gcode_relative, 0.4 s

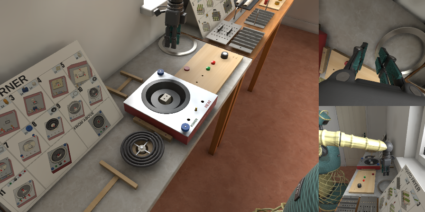R 814 -402 80, -3 10 -100, 22 -97 -10, 33. Camera 355 396 664, 37 -57 -74, -83 -56 1

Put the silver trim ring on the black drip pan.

G91 G1 X9.7 Y-10.5 Z-20.2 A-3.5 B-0.9 C1.6 S33.1
